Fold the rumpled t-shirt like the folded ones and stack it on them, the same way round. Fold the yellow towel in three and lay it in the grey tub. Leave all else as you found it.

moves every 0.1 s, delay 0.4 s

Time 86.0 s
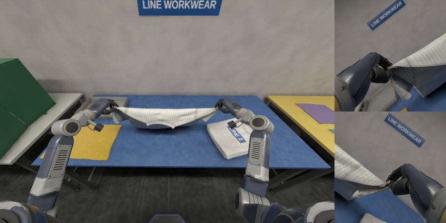C542 R576611370481578559474438574000t511553618i521558626m503561626r488553622l472554609e575630262 L427606360519578560476562426000t517447619i523438627m504444625r487450622l473447609e403622245 E500542

R500513481496499499500 L501516480496502502500e510507486
R501514481496499499500 L501516480496501502500e511507486
R501514481496498498500 L501515479496501501500
R500514481496499498500 L500516480496502501500
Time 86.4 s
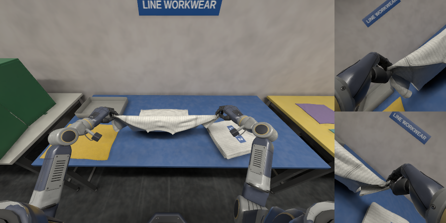C542 R576618362480582553472443577000t511553618i521558626m503561626r488553622l472554609e573633256 L427614351518582554473557422000t517447619i523438627m504444625r487450622l473447609e407625238 E500542

R500514482496499499500 L500516480496502501500
R500514483496499499500 L500516480496501502500e521509491
R500514483496499499500i498474488 L500516481495501502500e528512495
R501514483496498498500 L501516481495501501500e533512499
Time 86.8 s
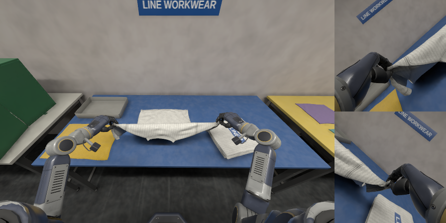C542 R576625353482586548469449580000t511553618i521558626m503561626r488553622l472554609e569635251 L427621343518585549471552420000t517447619i523438627m504444625r487450622l473447609e414629231 E500542

R501514483496498498500r500499500 L500516481496502502500e536511500
R500514482496499499500 L500516480496502502500e537509503
R500515482496499499500t509527482m501485493 L500516480496501502500e537507505
R500514482497499498500 L500516480496501502500e536505507
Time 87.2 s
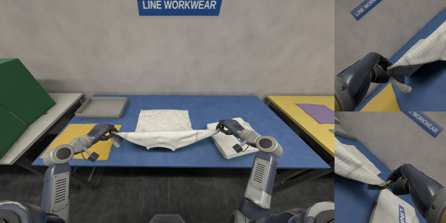C542 R576631346483589543466454582000t511553619i523558626m504561626r488553622l472554609e566636247 L428629334517589543468546417000t517447619i523438627m504444625r487450622l473447609e427634229 E500542

R500514483497499498500 L500515481496502501500e534502508
R500514483496498498500 L500516481496502501500e531500508
R500514483496498499500 L501517480496501502500e528499506
R500514483496499499500 L500516480496501502500e523498505
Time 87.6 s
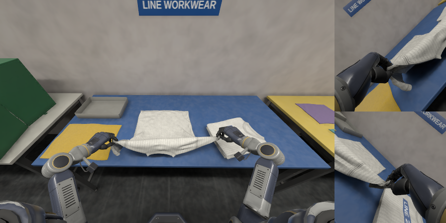C542 R576637339484591538464458584000t511553619i523557626m503561626r488552622l472554609e561637242 L427635327515591539466542416000t517447619i523438627m504444625r487450622l473447609e446637231 E500542

R499514482496499498500 L501516481495502501500e519497503
R500514482496499498500 L499516481495501501500e516497502
R500515483496499499500 L500517481496501502500e515497499
R499517484496499498500 L500518482495501502500e513497498
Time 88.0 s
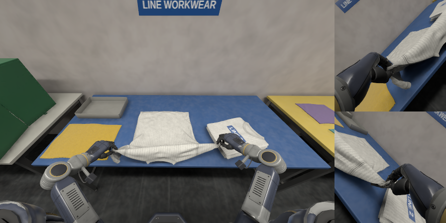C542 R576644332485593533461464585000t511553619i523557626m503561626r488552622l472554609e556638238 L428643318514593534463536414000t518447619i523438627m504444625r487450622l473447609e460637235 E500542

R499520485495499497500 L500520484494501502500e510497497
R500521485494500497500 L500522485494501503500e509497495
R500521485494500498500 L500522485495501503500e509497494
R500521485495500498500 L500521485495500502500
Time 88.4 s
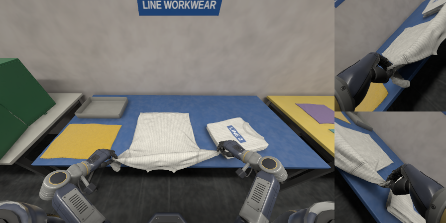C542 R576652323488596526459472587000t511553619i523557626m503561626r488552622l472554609e551638235 L428652309512596526461529412000t518447619i523438627m504444625r487450622l473447609e467635235 E500542

R500521486495500497500 L500521486494500502500
R500520491496500498500 L500520490495500502500
R499519495497500499500 L500519494497500502500
R499519497498500499500 L500519497498500501500
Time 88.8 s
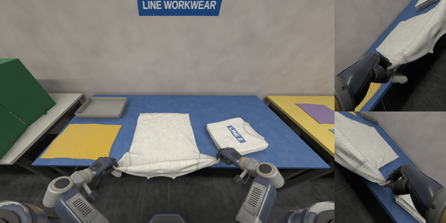C542 R576661318491598519458479588000t511553619i523557626m503561626r488552622l472554609e547637232 L428661303509598519460521411000t518447619i523438627m504444625r487450622l473447609e472634233 E500542

R500518497498500499500 L500518498498500501500
R500510498 L500510498
L500502498
hold
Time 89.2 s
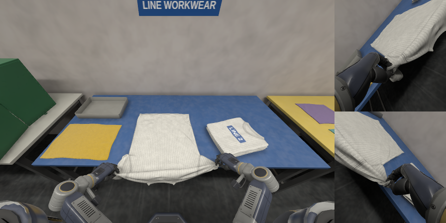C542 R576670315493599514458485589000t511553619i523557626m503561626r488552622l472554609e544637230 L428671300506599514459515410000t518447619i523438627m504444625r487450622l473447609e475633233 E500542

hold
hold
hold
L500500500
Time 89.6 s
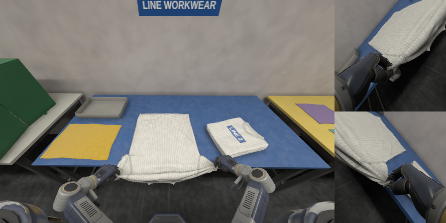C542 R576673315494599513457486589000t511553619i523557626m503561626r488552622l472554609e544637230 L428673300506599513459514410000t518447619i523438627m504444625r487450622l473447609e475633233 E500542

hold
hold
L499500499
hold
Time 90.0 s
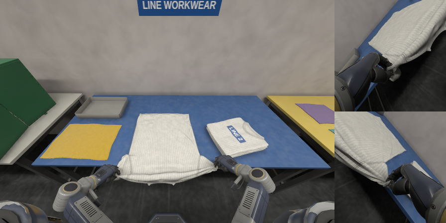C542 R576673315494599513457486589000t511553619i523557626m503561626r488552622l472554609e544637230 L428673300506599513459514410000t518447619i523438627m504444625r487450622l473447609e475633232 E500542

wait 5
E500509
E500527
E500541
E500539
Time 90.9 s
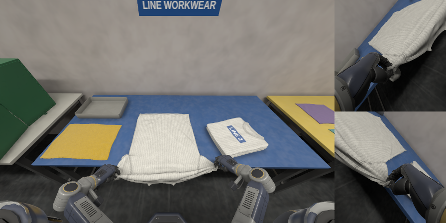C542 R576673315494599513457486589000t511553619i523557626m503561626r488552622l472554609e544637230 L428673300506599513459514410000t518447619i523438627m504444625r487450622l473447609e475633233 E500542

hold
hold
hold
hold
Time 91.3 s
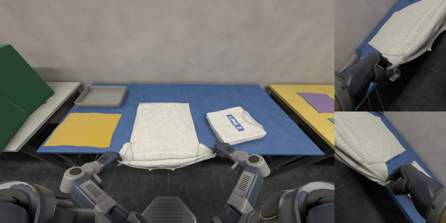C550 R576670316494599513458486589000t511553619i523557626m503561626r488552622l472554609e544633231 L428670302506599513459514410000t518447619i523438627m504444625r487450622l473447609e475630234 E500550

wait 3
R500500499t508524485i497477489m501487494 Lt503477485i496528488m500510495r500499500l500499500
Rt506509496i497486494m501490496r500503500l500502500 Lt500491496i497519493m500506498r500496500l500497500
Rt504488504i498499499m501497499r500508500l499507500 Lt498512504i497506497m500498500r500491500l500493500
Rt504481506i500503500m501500499r500508500l500506500 Lt497519505i497502498m500496500r500491500
Rt505479506l500506500 Lt498522505m500495500l500493500
Rt504484503i500503500 Lt498518503
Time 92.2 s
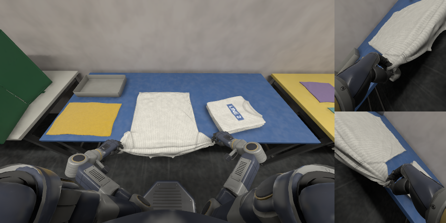C552 R576669317494599513458486589000t511552619i521558626m503561626r488553622l472555609e544632232 L428669302506599513459514410000t518447619i524438627m504444625r487448622l473446609e475629235 E500552

Rt501496501i500501500r500501500 Lt500505501
Rt500501500 Lt500499500
Rt499500500i500503500m500503500r500503500l500504500 Lt500499500i500497500m500498500r500497500l500496500
Rr500503500 Ll500497500
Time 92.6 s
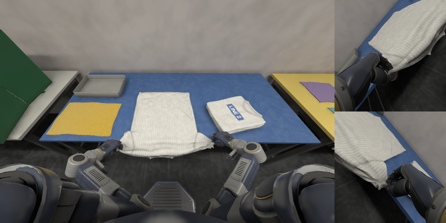C552 R576669317494599513458486589012t515534624i521560626m504560625r488560622l472561609e544632232 L428669302506599513459514410011t515466624i521440625m504440625r487440622l472439609e475629235 E500552

Lt500501500r500497500
hold
Rt500497499i500503500m500503500r500503500l500503500 Lt500503500i500496500m500496500r500496500l500497500
Rr500503500 Lr500497500
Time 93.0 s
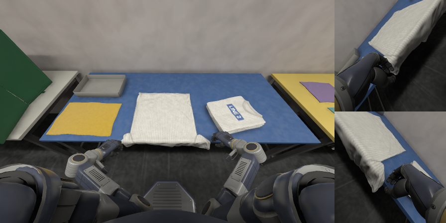C552 R576669317494599513458486589016t516531625i521562625m504562625r488562622l472564609e544632232 L428669302506599513459514410015t515469624i521439625m504438625r487438622l472436609e475629235 E500552

Rt500498500 Ll500497500
hold
Rt500497500i500503500m500503500r500504500l500503500 Lt500504500i500497500m500497500r500497500l500496500
Rt500497500 Ll500497500
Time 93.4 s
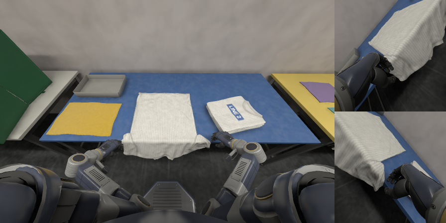C552 R576669317494599513458486589022t515528624i521565625m504566625r488566622l472568609e544632232 L428669302506599513459514410022t515471624i521435625m504434625r487434622l472432609e475629235 E500552

hold
hold
R500498498t500496500i500504500m500504500r500503500l500504500 L498499499t501504500i500496500m500496500r500496500l500496500
R501496496 L495497499
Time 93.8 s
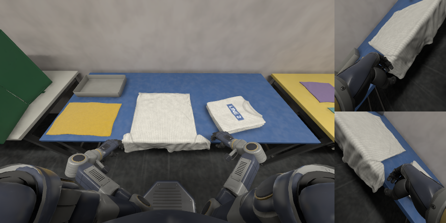C552 R576669317494599513458486589026t515526624i521568625m504568625r488568622l472570609e544632232 L428669302506599513459514410027t514474624i521432625m504432625r487432622l472430609e475629235 E500552

R502495495t500494500i500506500m500506500r500506500l500506500 L493496499t500506500i500494500m500494500r500494500l500494500
R502494496 L492496500
R502494496t500493500i500506500m500506500r500506500l500506500 L492496500t500506500i500494500m500494500r500494500l500494500
R502494495t500495500r500504500 L493496499
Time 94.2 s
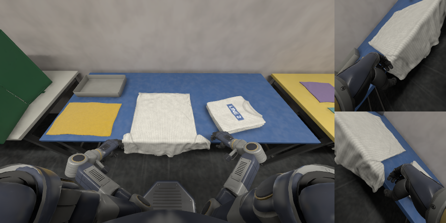C552 R577668316494599513458486589035t515522624i521572625m504572625r487572622l472574609e544632232 L427669302506599512459514410035t515478624i521428625m504428625r487428622l472426609e474629235 E500552

R500487497500498500500 L493489501501502500500
R497476500501495500500 L493477506501505500500
R494469502501493501500 L493470510501507499500t500501500
R493466502501492501500 L493468510501508499500
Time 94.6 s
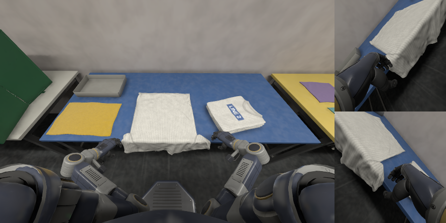C552 R578666314494599513458486589048t515516624i521578625m503578625r487579622l472581609e544632232 L424667303506599513459514410048t515484624i521422625m504422625r487421622l472419609e470630235 E500552

R493466502501492501500 L493468510502508499500
R493467502502492501500 L493468510502507499500
R495475501501494501500 L495475507501505499500
R498488500 L498489503
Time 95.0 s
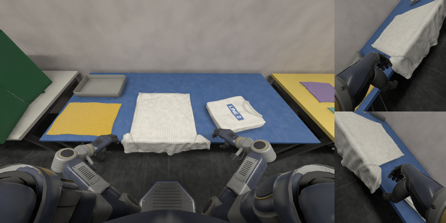C552 R576655315492599513451485586050t515515624i521579625m503579625r487579622l472582609e548633235 L421657306507599513452515414050t515485624i521421625m504421625r487421622l472419609e457633236 E500552

hold
hold
hold
L500499499
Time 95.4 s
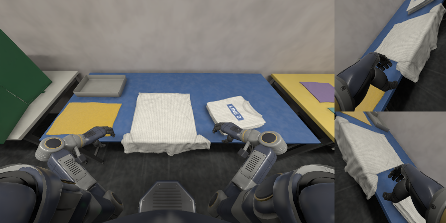C552 R573643316490599514443483580050t515515624i521579625m503579625r487580622l472582609e554634239 L418645310510599514444517419050t515486624i521421625m504421625r487420622l472418609e445633237 E500552

R500498501 L501498501500501501500
R496492513502497498500 L506491514502504502500
R492486525503494497500 L512484528503506503500e473498504
R491483531503493496500 L515482534503507503500
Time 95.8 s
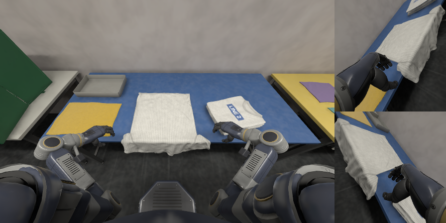C552 R573643316490599514443483580050t515515624i521579625m503579625r487580622l472582609e554634239 L418645310510598514444517419050t515486624i521421625m504421625r487420622l472418609e445633237 E500552

R491483531503493496500 L516482534503507503500
R490482530503493497500 L516481534503507504500
R490482529504493497500e524492523 L516480533504507504500
R491482530504493496500 L515480533504507503500
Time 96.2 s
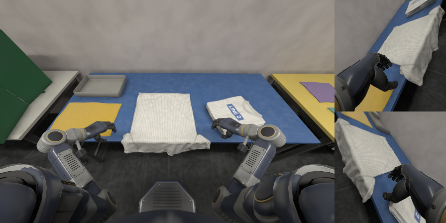C552 R571639324492598516437483576050t515514624i521579625m503579625r487580622l472582609e561633245 L422641319507598516439517423050t515486624i521421625m504421625r487420622l472418609e435632240 E500552

R492483530503494496500 L515481533504507503500
R490483530503493497500 L516481534504507503500
R490483530504493497500 L516481534503507504500
R491482530504493497500 L515480533503507504500
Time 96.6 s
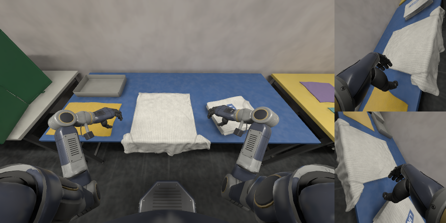C552 R567631338496598520428483568050t515514624i521579625m503579625r487580622l472582609e572629256 L429632334504598520429516431050t515486624i521421625m504421625r487420622l472418609e421627249 E500552

R492483527503494497500 L514482530504506503500
R495490516502496498500 L509489518
hold
L499498498501500500500
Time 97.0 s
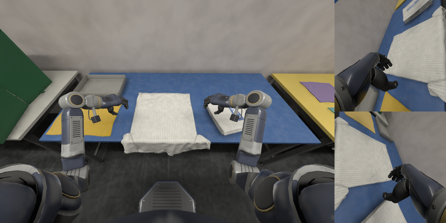C552 R562624352499597524421485559050t515514624i521579625m503579625r487580622l472582609e579623269 L435624350500597523421515440050t515486624i521421625m504421625r487420622l472418609e412619264 E500552

hold
hold
B505501500
B515503500
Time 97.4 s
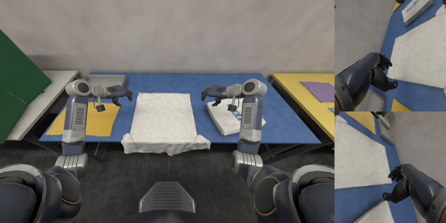C552 R561620358500597526417486555050t515514624i521579625m503579625r487580622l472582609e580620273 L438620357500597526419515444050t515486624i521421625m504421625r487420622l472418609e411616268 E500552

R499500501 B525504500
B534506501
B541508501
B546509500
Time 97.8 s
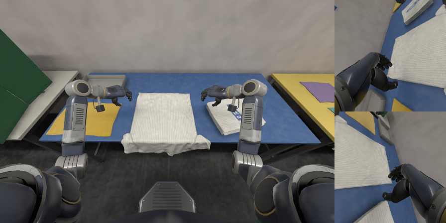C552 R561620359500597526418485555050t515514624i521579625m503579625r487580622l472582609e579620276 L438620357499596526419515444050t515486624i521421625m504421625r487420622l472418609e410616271 E500552

B549509500
B551509501
B549508501
B546508500
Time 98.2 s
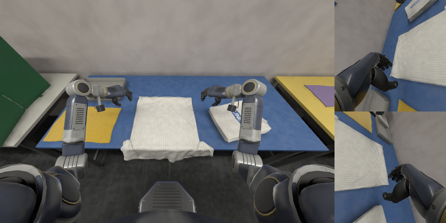C552 R560620358500597526418485555050t515514624i521579625m503579625r487580622l472582609e580620273 L438620357499597526419515444050t515486624i521421625m504421625r487420622l472418609e411616268 E500552

B541507500
B534506501
B525505501
B515503500
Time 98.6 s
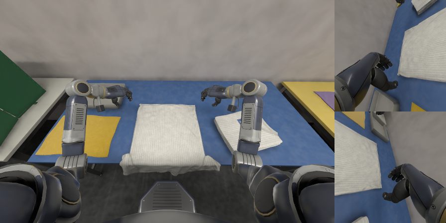C552 R561620358500597526418485555050t515514624i521579625m503579625r487580622l472582609e579620275 L438620357500597526419515444050t515486624i521421625m504421625r487420622l472418609e411616270 E500552

hold
hold
L502498497
hold
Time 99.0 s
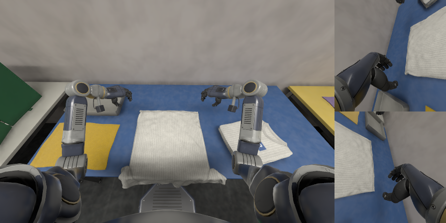C552 R561620357500597526418485555050t515514624i521579625m503579625r487580622l472582609e580620271 L438620356500597526419515444050t515486624i521421625m504421625r487420622l472418609e411616266 E500552

hold
hold
hold
hold
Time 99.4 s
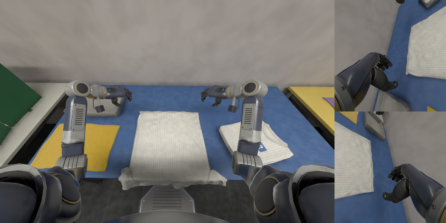C552 R560620358500597526418485555050t515514624i521579625m503579625r487580622l472582609e580621274 L438620357499596526419515444050t515486624i521421625m504421625r487420622l472418609e411616269 E500552

hold
hold
hold
R500505500e500504501 L500505500e500504501
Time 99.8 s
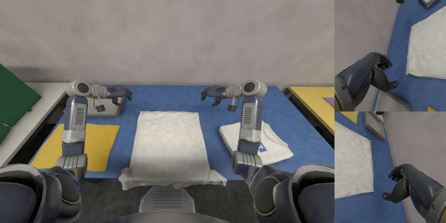C552 R560620358500597526418485555050t515514624i521579625m503579625r487580622l472582609e580620273 L438620357499597526418515444050t515486624i521421625m504421625r487420622l472418609e411616268 E500552

R500512499e500512501 L500512499e500512501
R500519499e500519501 L500519498e500519501
R500523499e499522500 L500523499e501522500
R500524499e499522499 L500524499e501522500
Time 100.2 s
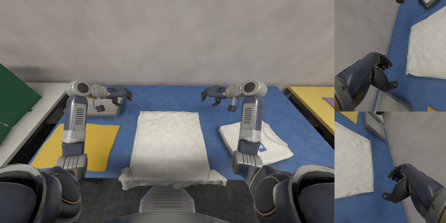C552 R561620358500597526418485555050t515514624i521579625m503579625r487580622l472582609e580621273 L438620357499597526419515444050t515486624i521421625m504421625r487420622l472418609e411617268 E500552

R500522499e500521499 L500522499e501521500
R500520499e500520500 L500521499e500520500
R500519499e500519501 L501519499e500519501
R500518499e500519501 L501518499e500519501
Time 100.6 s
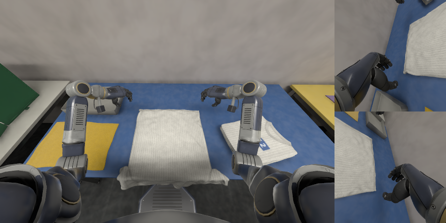C552 R560621358500597526418485555050t515514624i521579625m503579625r487580622l472582609e579622273 L438621357499597526418515444050t515486624i521421625m504421625r487420622l472418609e411618267 E500552

R500518499e500519501 L500518499e500519501
R500516499e501518502 L500516499e499518502
R500509499e502514504 L500509499e497513504
hold
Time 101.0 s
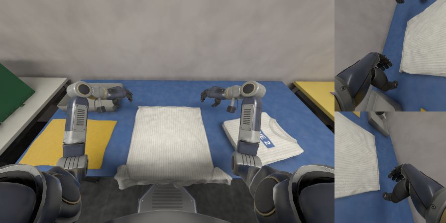C552 R560622358500597526418485555050t515514624i521579625m503579625r487580622l472582609e579622272 L438622357500597526419515444050t515486624i521421625m504421625r487420622l472418609e411618267 E500552

hold
hold
hold
hold
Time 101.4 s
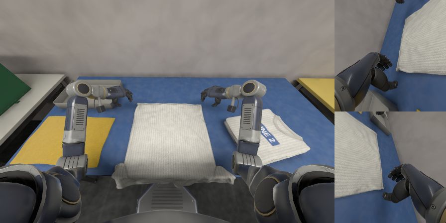C552 R560620358500597526418485555050t515514624i521579625m503579625r487580622l472582609e580620273 L438620357500597526419515444050t515486624i521421625m504421625r487420622l472418609e411616268 E500552

R499507508500497499500 L503507509500504501500
R497513516500493498500 L505513518500507502500
R497514520500492498500 L506514522500508502500
R497514520500492498500 L506514522500508502500
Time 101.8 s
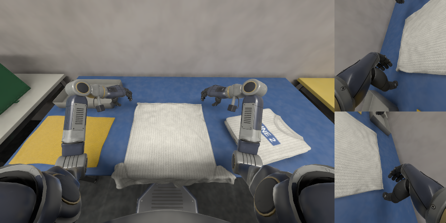C552 R560620358500597526418485555050t515514624i521579625m503579625r487580622l472582609e580620273 L438620357499597526419515444050t515486624i521421625m504421625r487420622l472418609e411616268 E500552

R497513519501492498500 L506513521501508502500
R496513518501492498500 L507513521501508502500
R496514518500492498500 L506513521500508502500
R497513518500493498500 L505512519500508502500
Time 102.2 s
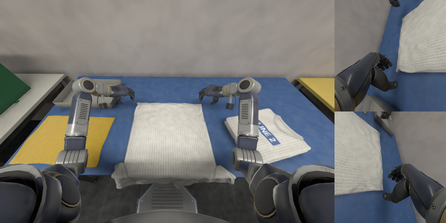C552 R559626366500597525411488545050t515514624i521579625m503579625r487580622l472582609e580617279 L440626366500597525412512454050t515486624i521421625m504421625r487420622l472418609e411612275 E500552

R499507511501496498500 L503507512
hold
R500499498 L500499498501500500500
hold
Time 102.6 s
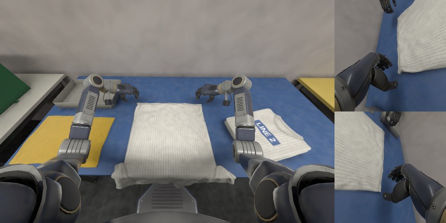C552 R557633375500597525406491534050t515514624i521579625m503579625r487580622l472582609e580612285 L443632376500597525407509466050t515486624i521421625m504421625r487420622l472418609e413606284 E500552

hold
hold
hold
hold
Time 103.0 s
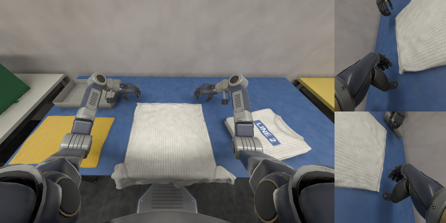C552 R557633376500597526406492533050t515514624i521579625m503579625r487580622l472582609e580611286 L443633377500597526406509466050t515486624i521421625m504421625r487420622l472418609e413606285 E500552

R499499499
hold
R500500500
hold
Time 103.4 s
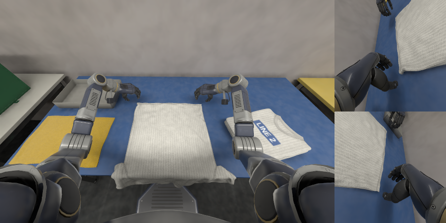C552 R557633376500597526406491533050t515514624i521579625m503579625r487580622l472582609e580611286 L443633377500597526406509466050t515486624i521421625m504421625r487420622l472418609e413606284 E500552

R500499499
R500503497499497500500 L502503498499503501500
R501510495498493499500 L505511497498507502500
R502516494498490498500 L507517496498510502500
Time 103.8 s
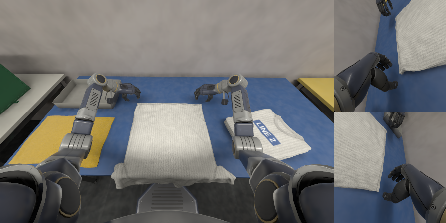C552 R557633376500597526406491533050t515514624i521579625m503579625r487580622l472582609e580611286 L443633377500597526406509466050t515486624i521421625m504421625r487420622l472418609e413606284 E500552

R503517494498489497500 L508518496498511502500
R502517493498489497500 L508517496498511503500
R502517493498489498500 L508517496498511503500
R502514495498491499500 L506514497499509502500
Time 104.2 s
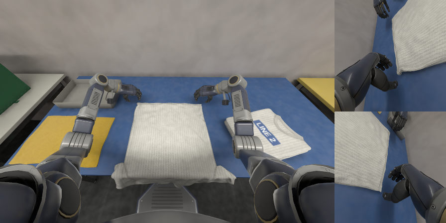C552 R558639374500597523403494522050t515514624i521579625m503579625r487580622l472582609e580610287 L446639376500597523403506477050t515486624i521421625m504421625r487420622l472418609e414605286 E500552

R501510497499496499500 L503510498
R500508498 L500508499
R499507499 L499507499
R500505500 L500505499
